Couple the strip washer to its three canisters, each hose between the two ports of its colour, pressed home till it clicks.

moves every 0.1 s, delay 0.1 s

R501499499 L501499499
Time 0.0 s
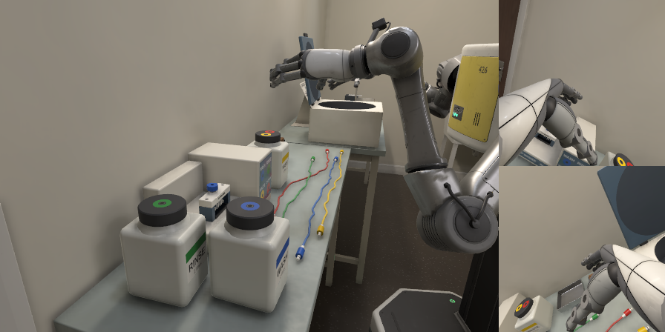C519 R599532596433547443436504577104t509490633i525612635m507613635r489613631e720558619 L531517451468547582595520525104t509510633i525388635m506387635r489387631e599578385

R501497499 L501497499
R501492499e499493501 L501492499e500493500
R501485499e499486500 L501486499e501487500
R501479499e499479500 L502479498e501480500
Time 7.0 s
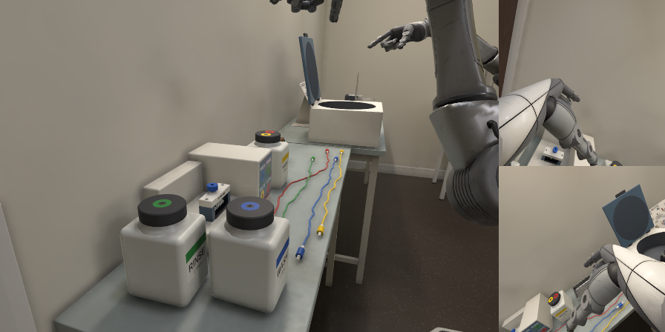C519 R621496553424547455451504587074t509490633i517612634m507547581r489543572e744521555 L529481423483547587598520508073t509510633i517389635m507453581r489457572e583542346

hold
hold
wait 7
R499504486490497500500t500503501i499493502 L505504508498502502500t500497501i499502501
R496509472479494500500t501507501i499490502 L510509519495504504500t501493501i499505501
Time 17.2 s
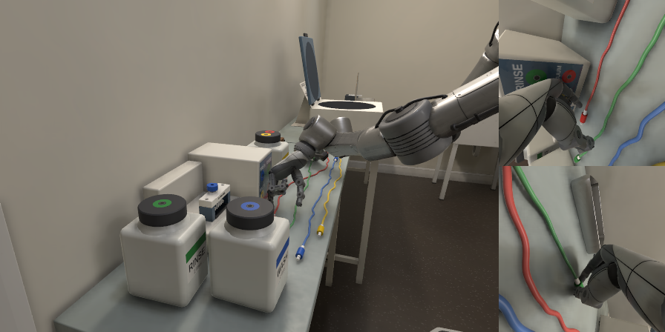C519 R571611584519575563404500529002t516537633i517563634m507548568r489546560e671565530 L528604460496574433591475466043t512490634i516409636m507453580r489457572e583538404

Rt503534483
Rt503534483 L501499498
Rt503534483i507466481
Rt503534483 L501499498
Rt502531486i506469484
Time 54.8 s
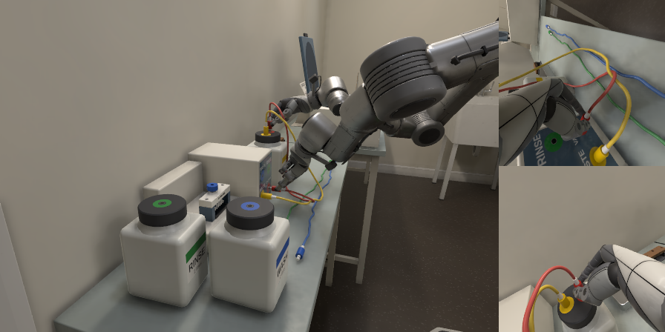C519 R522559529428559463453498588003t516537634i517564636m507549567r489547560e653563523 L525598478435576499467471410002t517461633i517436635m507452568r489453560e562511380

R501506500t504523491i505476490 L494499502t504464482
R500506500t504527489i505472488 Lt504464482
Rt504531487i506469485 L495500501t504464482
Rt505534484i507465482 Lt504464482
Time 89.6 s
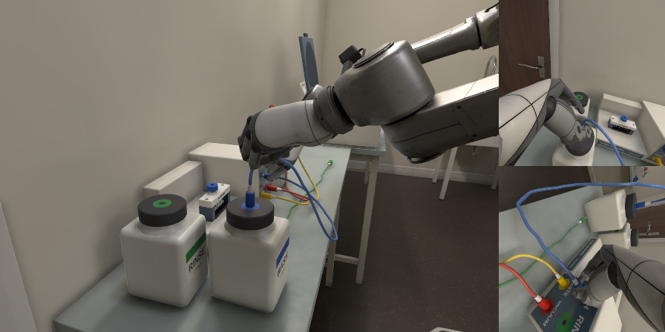C519 R518583463455577545464530412003t516537634i518562634m507549567r489547560e606515525 L508537387490577563599507507016t515472634i516426635m507453580r489457571e596477294

Rt504536483 L493482558487518501500e457479537
Rt504536483 L490492562489515501500e454489544
Rt504536483 L489496564490514502500e455494548
Rt504536483 L489498565490514502500e458493551
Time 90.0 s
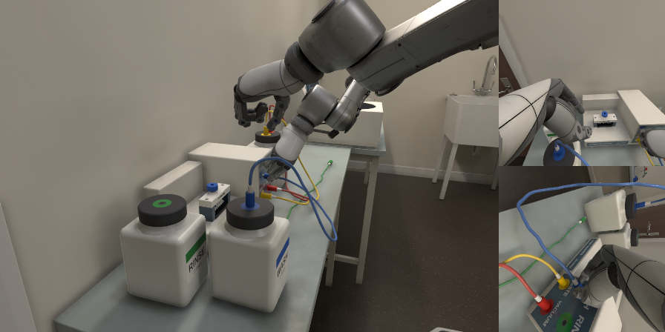C519 R518583463455577545464530412003t516536634i518561634m507549567r489547560e606515525 L505533412502586550598508482016t515472634i516426635m507453580r489457571e579471311

Rt504536483 L490497564490514502500e461488556
Rt504536483 L490497564490513502500e465488559
Rt504536483 L489497564490513502500e468485566
Rt504536483 L490498564491513502500e473486569
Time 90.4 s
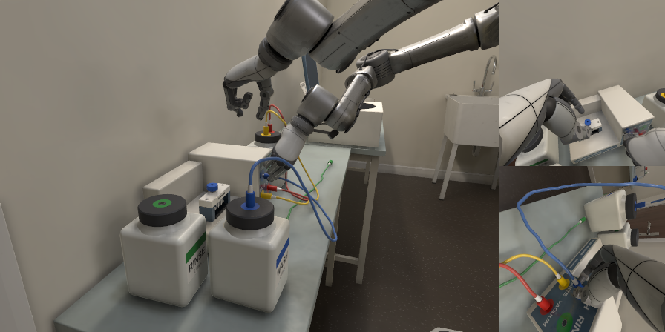C519 R518583463455577545464530412003t516536634i518561634m507549567r489547560e606515525 L501533434509592538593506464016t515472634i516426635m507453580r489457571e564465335

Rt504536483 L490498565491513502500
Rt504536483 L490499564491513502500
Rt504536483 L491509558491512502500
Rt504536483 L492522550492510502500
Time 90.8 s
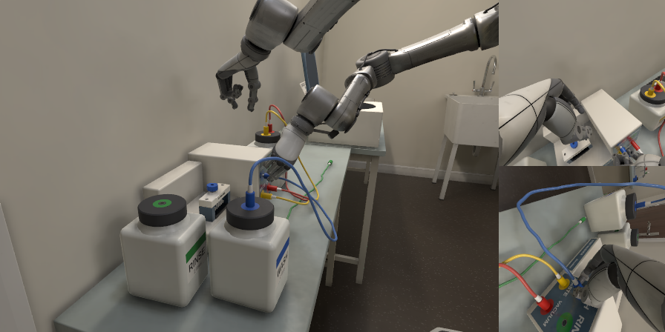C519 R518583463455577545464530412003t516536634i518562634m507549567r489547560e606515525 L497533460513596523584502446016t515472634i516426635m507453580r489457571e557462365

Rt504536483 L495540532495506502500e495529546
Rt503536483 L498554513e497536525
Rt503536483 L500556500e498537512
Rt503536483e499500498 L501550497e499536509
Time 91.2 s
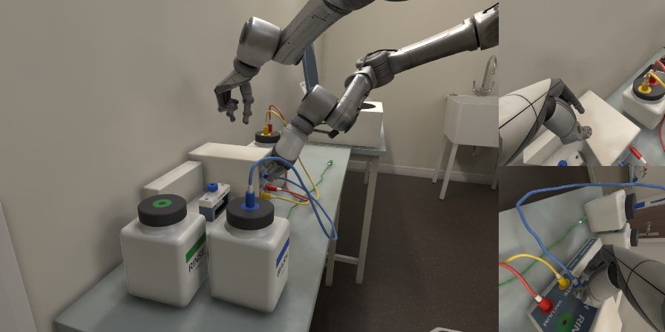C519 R518583463455577544464529412003t516536634i518561634m507549567r489547560e606515525 L495550472513598516579499439016t515472634i516426635m507453580r489457571e556473378

Rt503536483 L502538499e500529508
Rt503536483 L502527500
Rt503536483 L501519499
Rt503536483 L501515499
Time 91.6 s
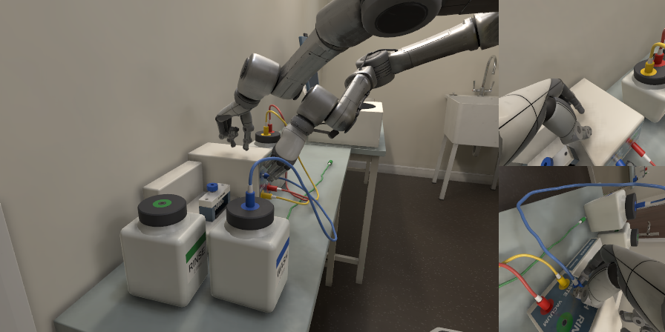C519 R518583463455577544464530412003t516536634i518562634m507549567r489547560e606515525 L495565471513598516580500440016t515472634i516426635m507453580r489457571e556482380

Rt503536483 L502512500
Rt503536483 L502511500
Rt503536483 L502512500
Rt503536483
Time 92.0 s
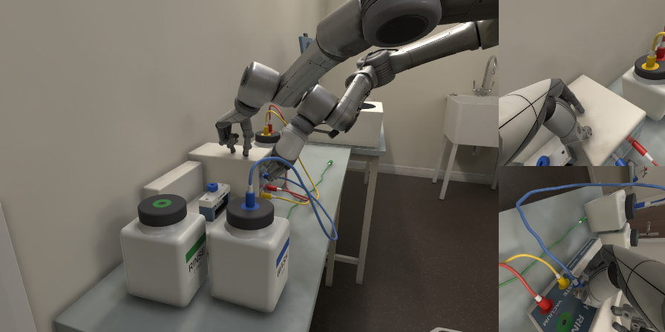C519 R518583463454577545464530412003t516536634i518561634m507549567r489547560e606515525 L495567471513598517580500440016t515472634i516426635m507453580r489457571e556484381

Rt503536483 Lt500501500
Rt503536483
Rt503536483
R496500503t503536483 Lt500497500i500504500
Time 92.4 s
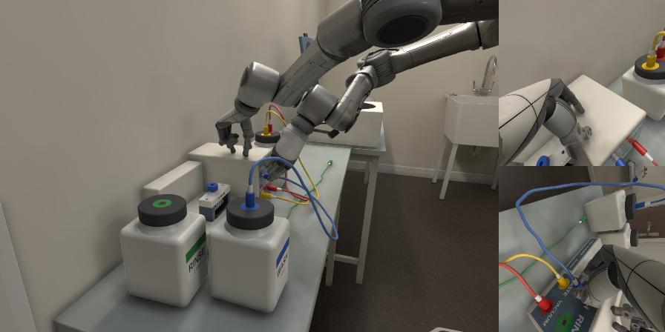C519 R518583463454577545464530412003t516536634i518561634m507549567r489547560e606515525 L495567471512598516580500440017t515473634i516427635m507453580r489457571e556484381

R494500504t503536483 Lt501488498i502512497m500500497r500500498
R492499505t503536483 Lt502478494i503521493r500500497
R489499506t503536483i507465479 Lt502477494i503521493m500500496r500500497
R486500507t503536483 Lt499503501i498488503m499500502r500500502
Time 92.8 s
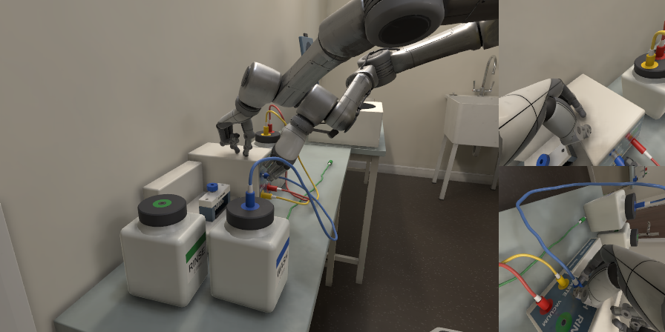C519 R517583463455577545464530412003t516536634i518561634m507549567r489547560e605515524 L496568470513598516580499440000t517462631i519447629m507453576r489457568e556484381

R484500509500500501500t505538481i506468482 Lt498509503
R485500509t505539481 Lt497513504
Rt505539481 Lt498513503i499491502m500500501
Rt505538481 Lt498513502i499494501
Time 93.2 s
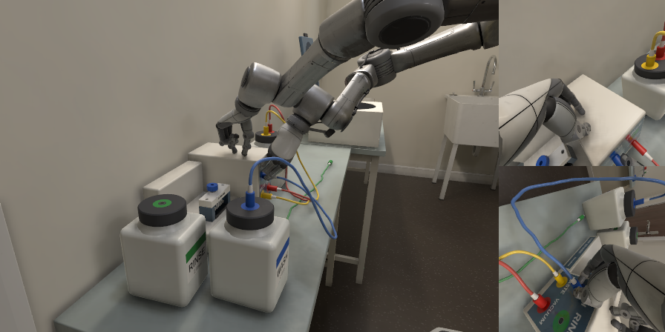C519 R514581464454577544464529412000t517542632i519557632m507549567r489547560e605514524 L495567471512598516580500440009t516467633i517429635m506453580r489457571e556484381

R493503506t504535483i505471484 Lt498514502i499494501
Rt502525488i504478488m500499501 Lt498514502
Rt502520492i503483492r500499501 Lt497515503i498493502
Rt501515494i502488494m500499502r500499502 Lt497516503
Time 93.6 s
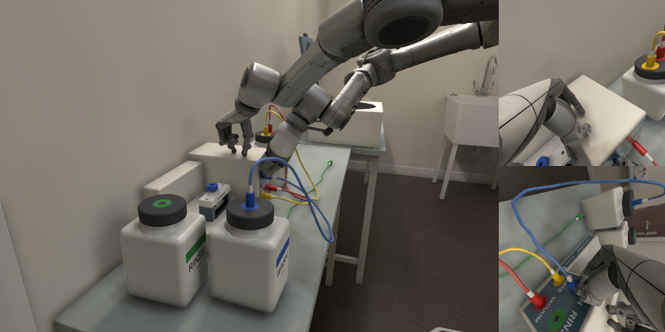C519 R514581464453577544464529411000t517543632i518557632m507548568r489546560e604514524 L495567471512598517580500440010t516468633i517429635m507453580r489457571e556484381

Rt500509497i501493497m499499503r500499503 Lt497517503i499492502
Rt499504499i500498500m499499503r500499503 L501511499500500499500t497518502i499492501
Rt499499501i499503502m500500504r501499504 Lt497519502i499491501
Rt499499500m500500504r501499505 Lt497520502
R498506504t499499500m500500504 L502512499
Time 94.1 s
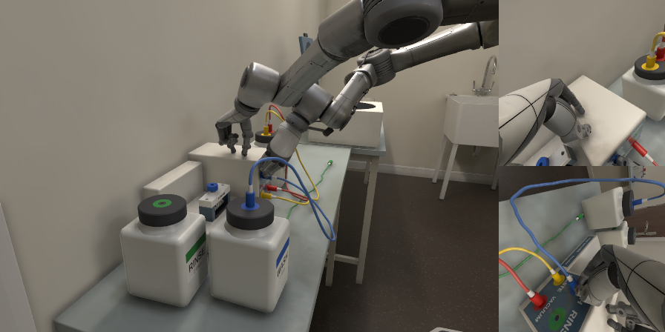C519 R514581464453576544464529411000t517542632i518559634m507547573r489544563e605514524 L495567472512598517580500439012t515468634i516427636m507453580r489457571e556484381

R501506503t499500500i500501500r500500504 Lt497521502
R503506502
R505506502 Lt497521501i499493500
Lt497521501
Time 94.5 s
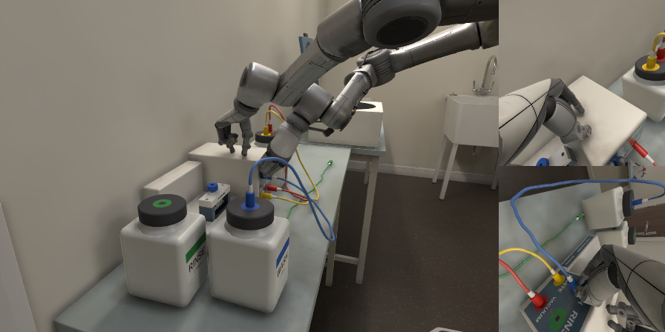C519 R514581464453577544464529412000t517541632i518560634m507547576r489544567e605514524 L494567472513598517580500439015t515470634i516426636m507453580r489457571e556484381

Rt499501500m500500501r500500501
Rt499501500 Lt497521502
Li499496501
Lt496522502
Rt500501500i500499500 L504505497i499497501
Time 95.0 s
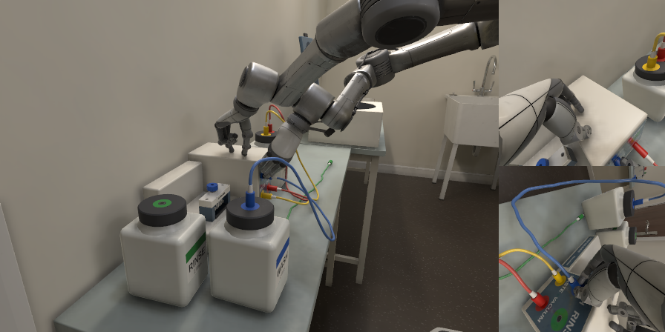C519 R515582464454577545463529412000t517539633i517562634m507547577r489544568e605514524 L494567472513598517580500439016t515471634i516424635m507453580r489457571e556484381

Ri500499500 L504495497i499497501
Rt500501500i500501500 L506480491498499501500i499500500
R502503501t500500499 L510461483496498503500t499503500i500504499e499468478
R506497498i500501500 L519462469492497504500t502486499i501505499e500463470
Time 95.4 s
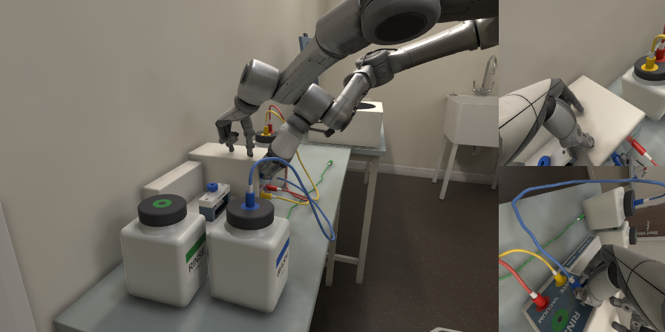C519 R515582464454577545464529412002t516537633i517563634m507547577r489544568e605514525 L496560468511598514580500441037t512491636i515422636m507453580r489457571e556477375

R510490494t500500499i500502500 L526477456488496505500t503482499
R523481491500502500500t499496500i499506500e501493508 L530490448486495507500
R540476491500504501500t499493501i499508501m500500502r500500502 L530495446485494507500t501493499
R554481495500507502500t499493501i499508501 L527505447482493508500
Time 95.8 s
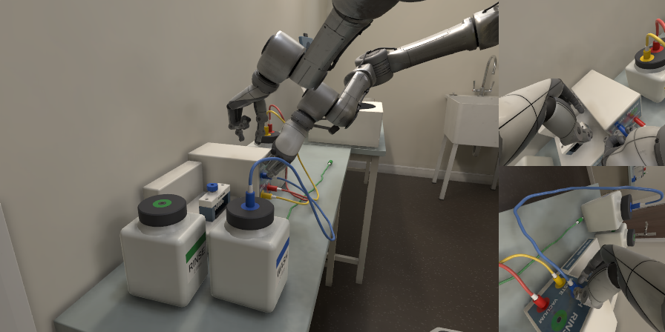C519 R524576461455577546461529413008t516533633i517568634m507547577r489544568e607513529 L506553448500600497585498447018t515474635i516425635m507453580r489457571e558467358

R561489502500510502500t499495501m500500502r500500502 L522518449479492509500
R563494507499511502500m500500502r500500502 L516530452478492509500e499506502
R563496509500511502500i500502500 L511538454478492509500e497513510
R560499515500512502500t500499500 L509542456478492510500e495521517
